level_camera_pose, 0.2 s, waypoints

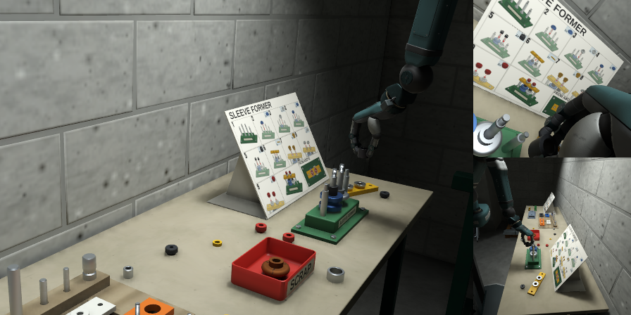R 352 366 1331, 0 100 0, -60 0 80, 19, tips 16 26 124, 24 61 125, 6 60 126. Base. Camera 555, 2 29 96, 100 -6 0
R588591583500600500440500580019t500500500i500500500m500500500 B500500500

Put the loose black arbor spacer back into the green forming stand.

R578590579500600500439500579005t501517495i499492497m500491496
